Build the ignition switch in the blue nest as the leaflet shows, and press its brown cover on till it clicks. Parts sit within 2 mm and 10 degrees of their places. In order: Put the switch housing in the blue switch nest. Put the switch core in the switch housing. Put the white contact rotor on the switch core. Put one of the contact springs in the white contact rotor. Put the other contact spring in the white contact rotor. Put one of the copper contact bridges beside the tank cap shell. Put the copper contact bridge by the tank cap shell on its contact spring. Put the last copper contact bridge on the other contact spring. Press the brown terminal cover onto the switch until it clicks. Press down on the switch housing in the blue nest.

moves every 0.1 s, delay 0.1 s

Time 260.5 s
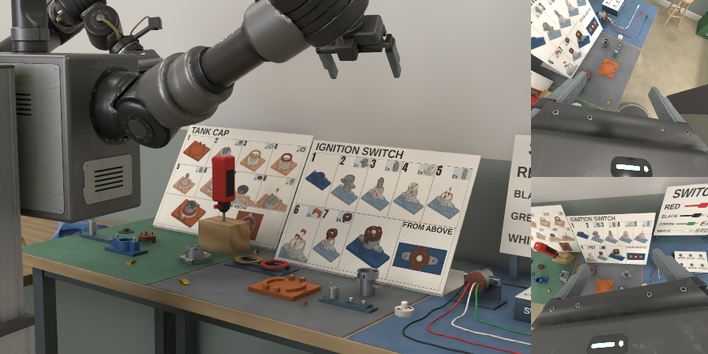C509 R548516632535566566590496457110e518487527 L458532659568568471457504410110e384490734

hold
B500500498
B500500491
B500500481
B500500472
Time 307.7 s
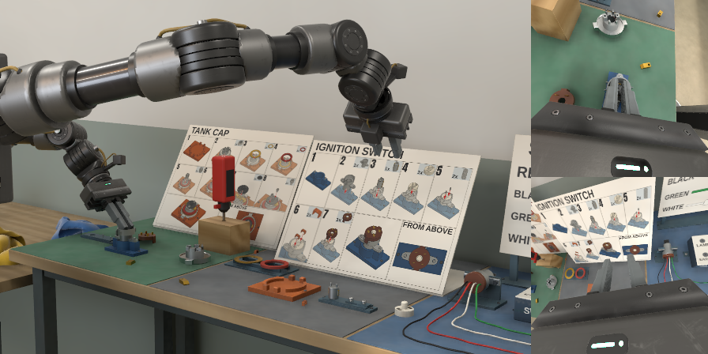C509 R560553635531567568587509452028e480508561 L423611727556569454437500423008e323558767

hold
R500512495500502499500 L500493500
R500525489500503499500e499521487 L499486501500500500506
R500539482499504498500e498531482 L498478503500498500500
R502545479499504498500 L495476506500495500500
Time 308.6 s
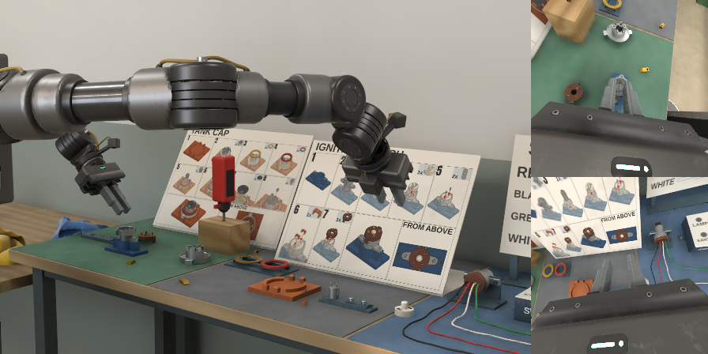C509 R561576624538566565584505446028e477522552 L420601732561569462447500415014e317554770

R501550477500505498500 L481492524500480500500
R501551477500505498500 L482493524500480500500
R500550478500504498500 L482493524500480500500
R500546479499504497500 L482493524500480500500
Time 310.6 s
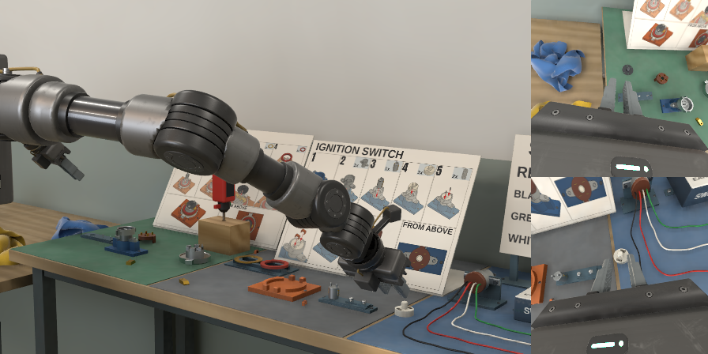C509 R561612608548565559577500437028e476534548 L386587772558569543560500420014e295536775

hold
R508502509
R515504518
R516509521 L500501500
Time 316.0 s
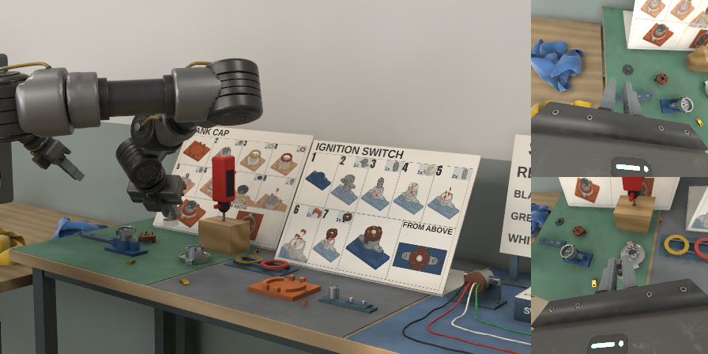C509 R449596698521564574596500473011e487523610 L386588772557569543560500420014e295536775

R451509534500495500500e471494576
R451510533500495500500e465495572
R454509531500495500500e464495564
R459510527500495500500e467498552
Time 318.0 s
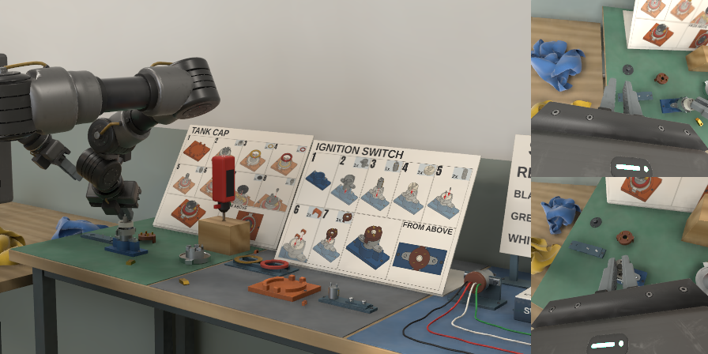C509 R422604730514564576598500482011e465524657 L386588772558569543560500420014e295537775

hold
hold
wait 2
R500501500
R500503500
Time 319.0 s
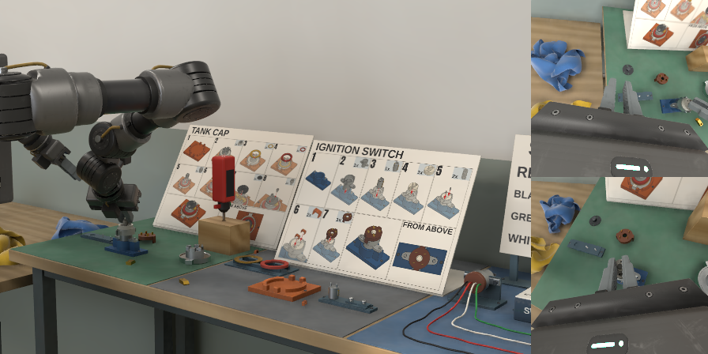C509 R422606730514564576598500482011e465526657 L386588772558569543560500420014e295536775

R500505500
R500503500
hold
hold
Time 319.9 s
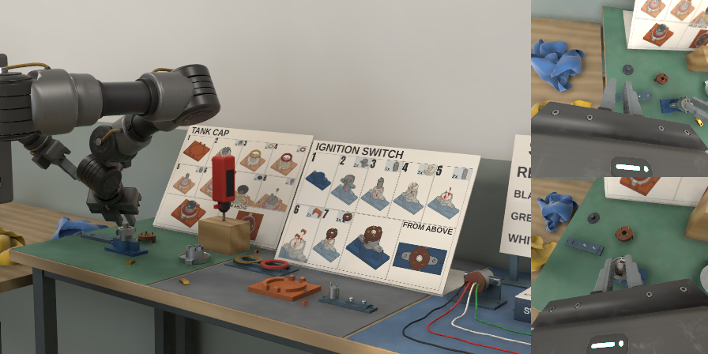C509 R422608730514565575598500482021e465528657 L386588772558569543560500420014e295537775

hold
R500494500 L504506495497499504500e514490502
R501487499 L508512490493497507500e528482501
R505480497 L512518485490496511500e541475497
R511476493500501500500 L514521482488495513500e547472496
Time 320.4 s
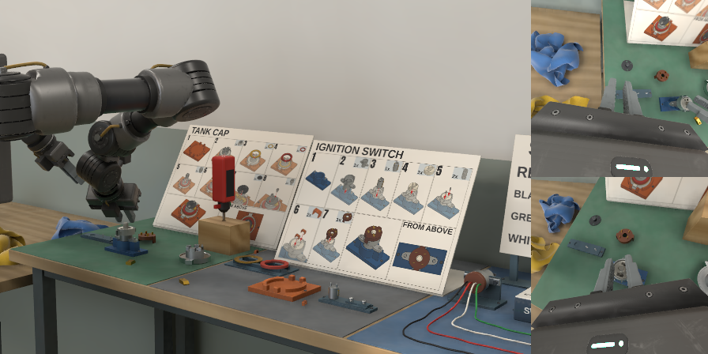C509 R422605730514565575598500482021e465526657 L387591769552575540562498422014e300533775

R523477485500504501500 L516523479486494515500e551473492
R535482477499507501500 L517524478486494515500e550476488
R543487472498509501500 L517525477486494515500e548479486
R546489470498509500500 L517525478486494514500e546488484
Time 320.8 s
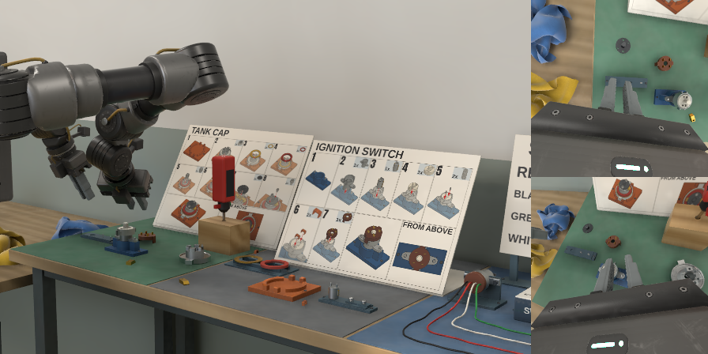C509 R432597723518565574597500476021e470517651 L394601761534590528568497427014e319523773

R546486472498509500500 L517522478486494514500e542495484
R546489470498509500500 L515524478486494514500e542501482
R546489471498509501500 L514522479486495514500e541503480
R546490470498508501500 L514519481487495513500e537504480
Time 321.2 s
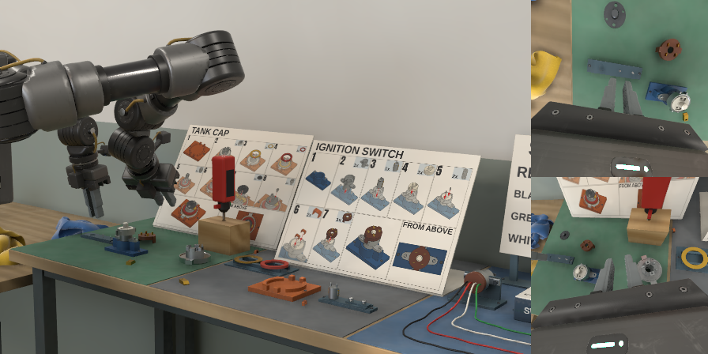C509 R450592711526567569593500464021e477512636 L400610753514598512575498433014e336521766

R545491471498508501500 L511515484490496510500e530503482
R542491473498508500500 L507510489494497507500e522501486
R531493479498507500500 L503504495497499503500
R520495487499505500500
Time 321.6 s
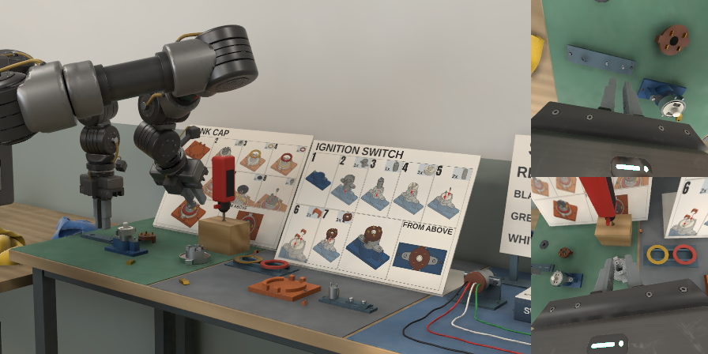C509 R467588700533569565589500455021e483509618 L404615747500600500578500437014e349522759

R509498494
L499500501500500500500
L500500500
hold
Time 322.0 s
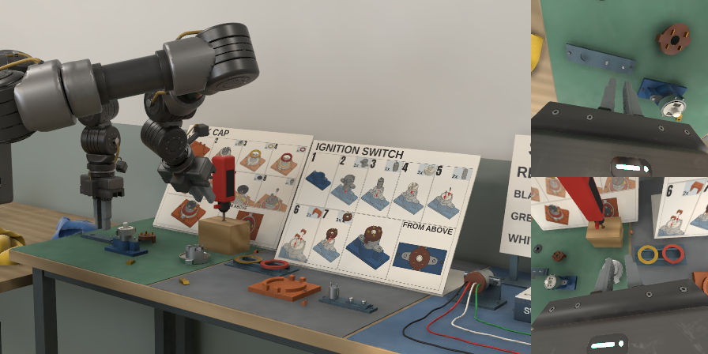C509 R471587698535569563588500452021e485508612 L404616747500600500578500437014e349522758

hold
L507502508
L513505516
L514510516
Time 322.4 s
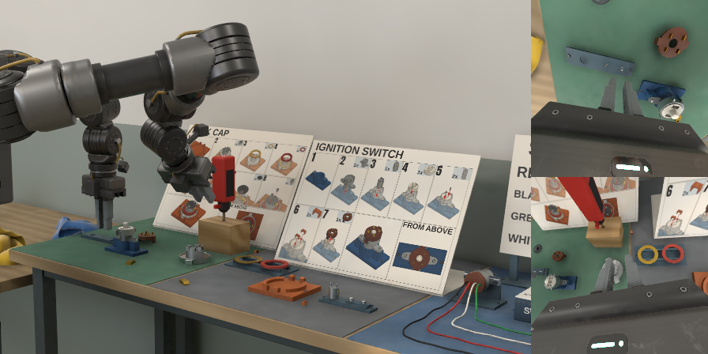C509 R471587698535569563588500452021e485508613 L405616748500600500578500437014e350522758

R501500500 L510513511
L505511506
L502507502
L500504500
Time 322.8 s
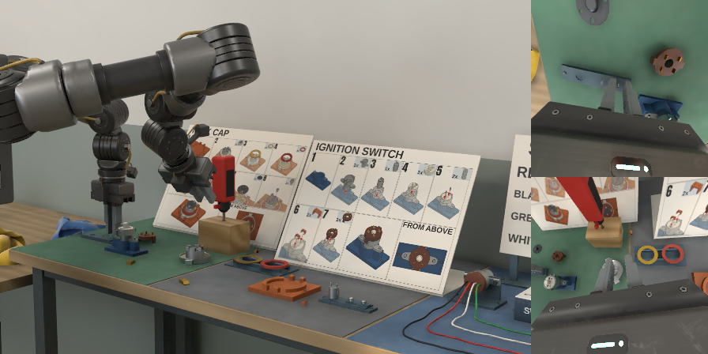C509 R471588698535569563588500452021e485508613 L409620753500600500578500437014e354525755

L499504500
hold
hold
L500500500
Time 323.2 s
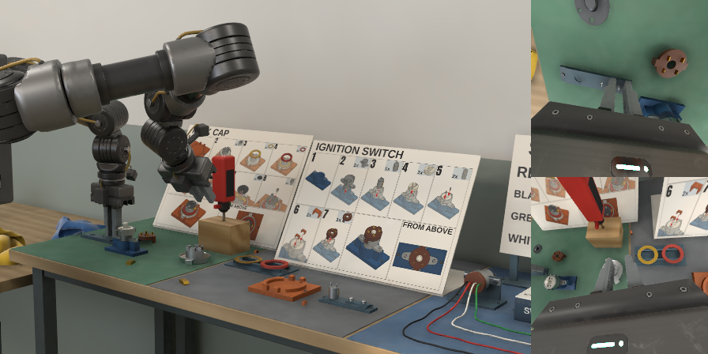C509 R471587698535569563588500452021e485508613 L409622753500600500578500437014e354526755

L500500500500500500486
hold
hold
hold
hold
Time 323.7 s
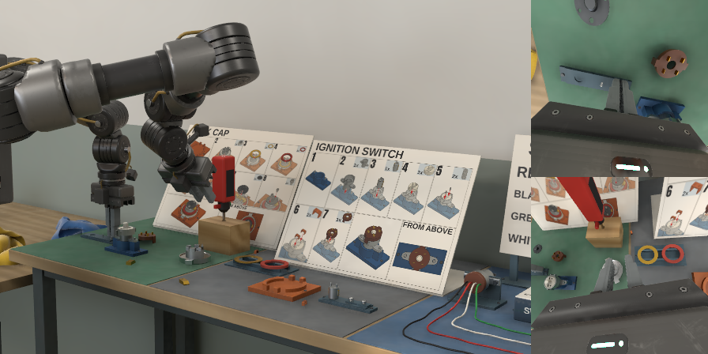C509 R471587698535569563588500452021e485508613 L409622753500600500578500437002e354527755

hold
L500495499
L500490499
L501481497
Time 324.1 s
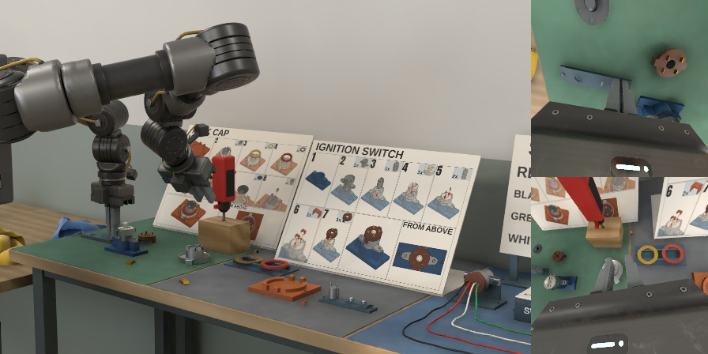C509 R471587698535569563588500452021e485508613 L409621753500600500578500437002e354526755

L501473494
L505464485
L508460475e507468490
L511462464500501500500e513465483
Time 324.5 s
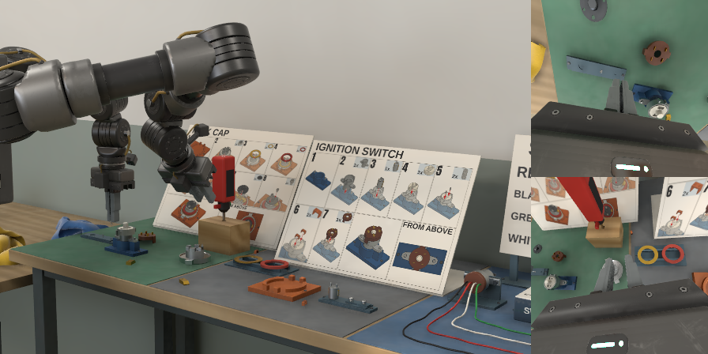C509 R471587698535569563588500452021e485508613 L411609749501600500578499437002e353520755

L513470458
L514487454500501501500
L514502455499501501500
L510512465
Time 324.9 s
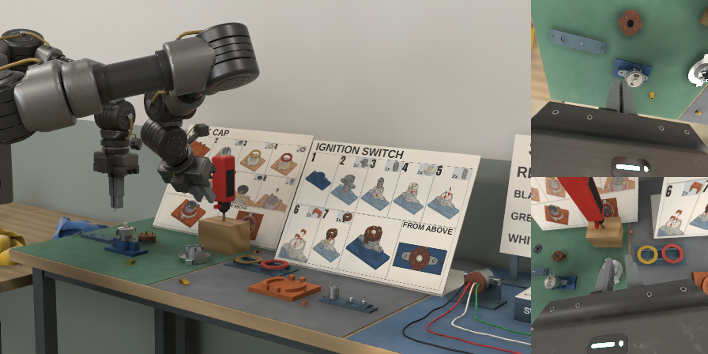C509 R471587698535569563588500452021e485508613 L415600735500600500577500437002e359510748

L507512477
L503507489
L501503496500501499500
hold
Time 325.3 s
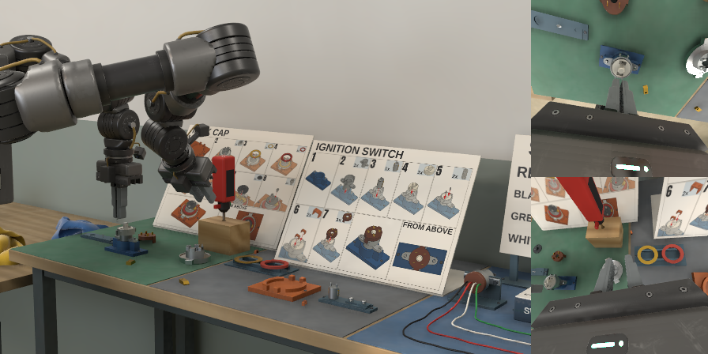C509 R471587698535569563588500452021e485508613 L418604724499600500577500436003e365513743

L500500501500500500500
L500500500
hold
L503500504
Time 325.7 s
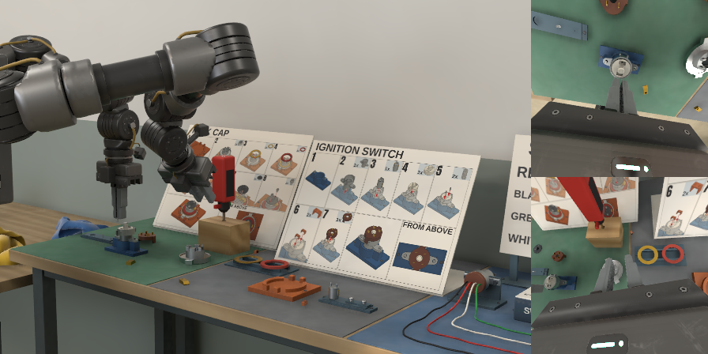C509 R471587698535569563588500452021e485508613 L419604724500600500577500436003e365513743

L509499513
L514501519
L515503519
L511506513
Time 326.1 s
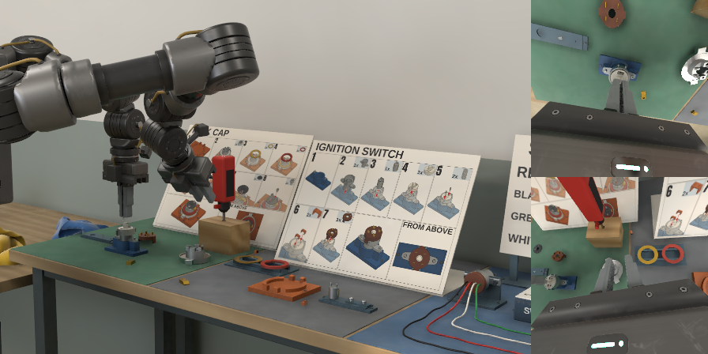C509 R471587698535569563588500452021e485508613 L422604729500600499577500436003e366514742

L505507507
L501508502
L499507500
L500505500
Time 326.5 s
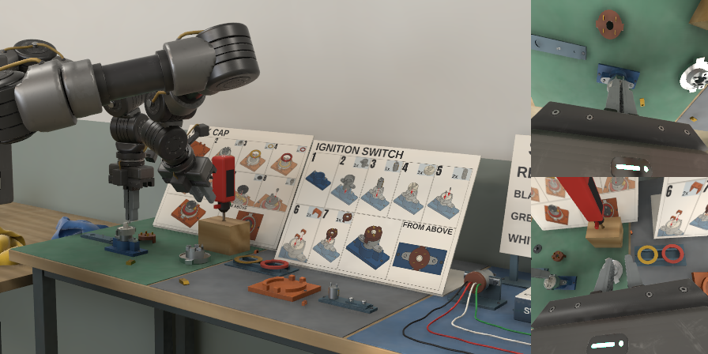C509 R471587698535569563588500452021e485508613 L424607732500600500577500436003e368516741

L500503500
hold
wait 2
L499500500
L499501500
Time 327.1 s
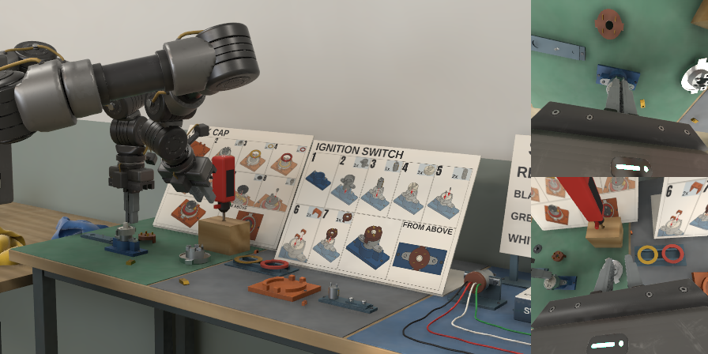C509 R471587698535569563588500452021e485508613 L424608732500600500577500436003e368517741

L500503500
L500504500
L500504500
L500504499
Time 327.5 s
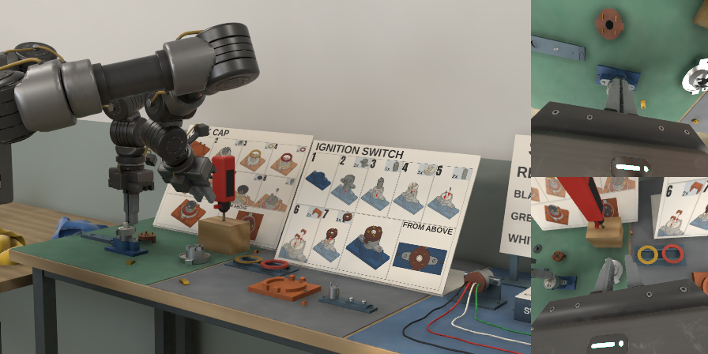C509 R471587698535569563588500452021e485508613 L424609732500600500577500436003e368518741

L500503500
L500502500
hold
hold
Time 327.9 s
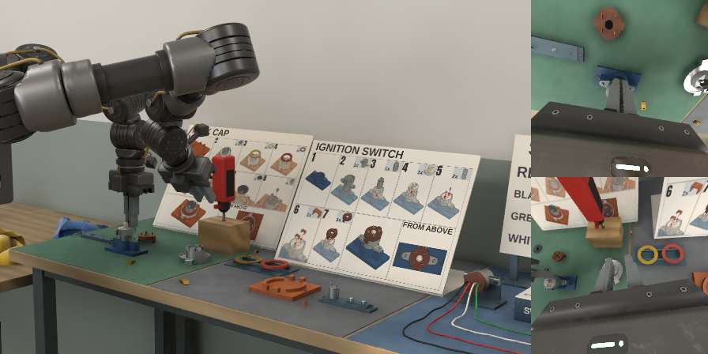C509 R471587698535569563588500452021e485508613 L424610732500600500577500436003e368518741

hold
L499500500500500500510
L499500500500500500506
hold
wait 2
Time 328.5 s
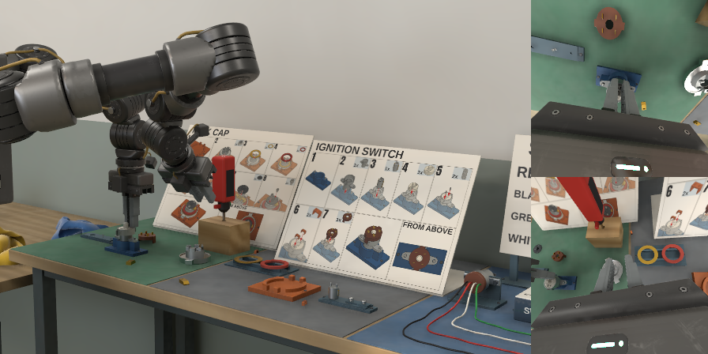C509 R471587698535569563588500452021e485508613 L424611732500600500577500436007e368519741

hold
L500493500
L499486500500500500506
L494480504
L487480510
L476488519
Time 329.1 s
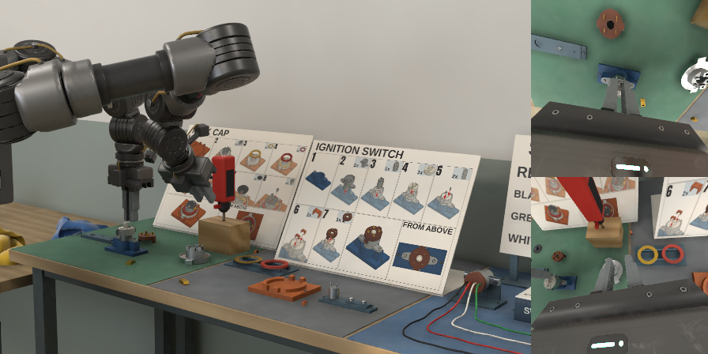C509 R471587698535569563588500452021e485508613 L423606732500600500577500436014e367515742

L467499526500499500500e471494528
L462512529e468501530
L463518529500499500500
L466524526500499500500
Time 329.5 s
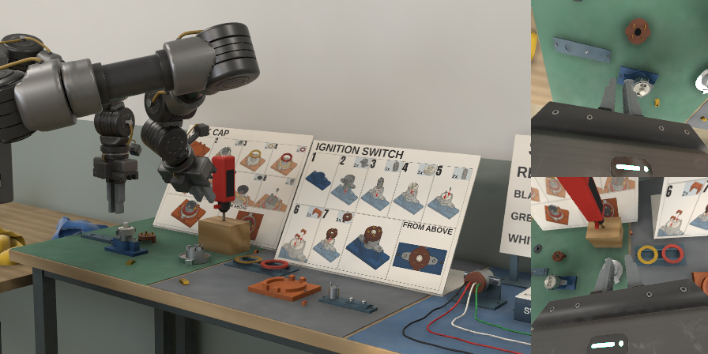C509 R471587698535569563588500452021e485508613 L414604740500600500577500436013e356513752

L471525523
L478521517
L485514511
L492507505
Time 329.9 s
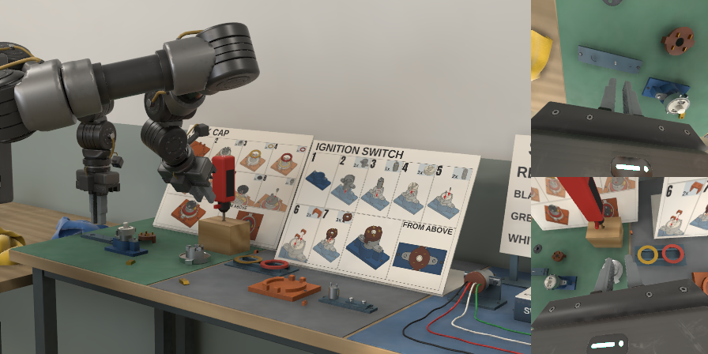C509 R471587698535569563588500452021e485508613 L400614750500600500578500437013e346518760

hold
hold
hold
hold
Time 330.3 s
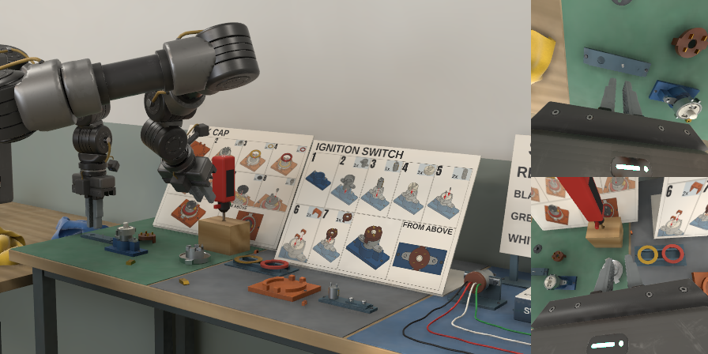C509 R471587698535569563588500452021e485508613 L398616752500600500578500437013e344519761

L504503505500499500500
L508506510
L508510510
L505511507
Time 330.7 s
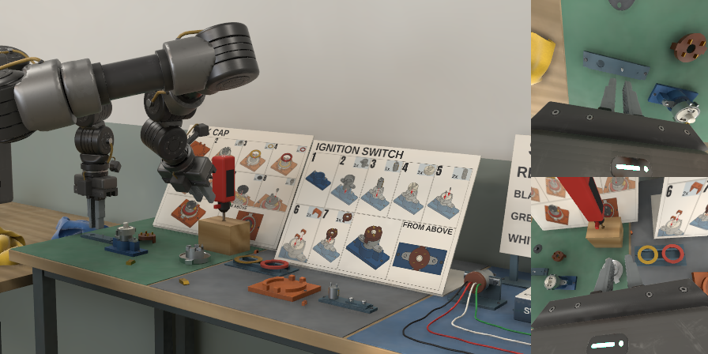C509 R471587698535569563588500452021e485508613 L399616753500600500578500438013e346520761

L502510503
L501507501
L500505500
L500504500
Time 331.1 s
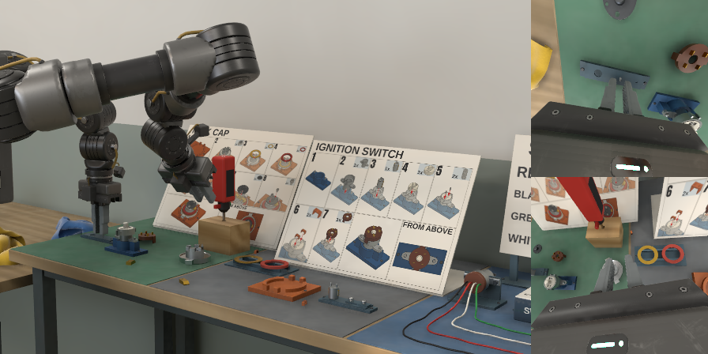C509 R471587698535569563588500452021e485508613 L401621755500600500578500438013e347523760

hold
L500501500
hold
L500500500500500500487
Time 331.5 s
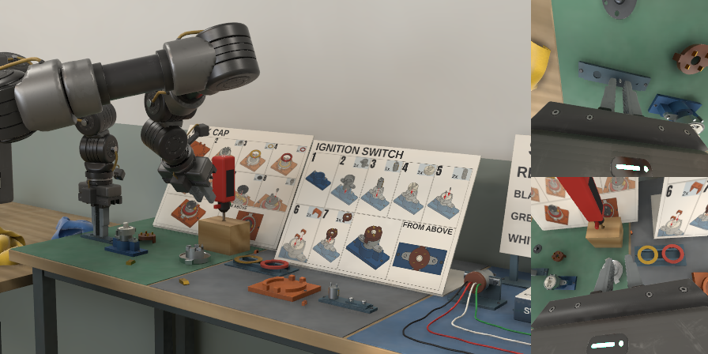C509 R471587698535569563588500452021e485508613 L401622755500600500578500438013e347524760

hold
hold
hold
hold
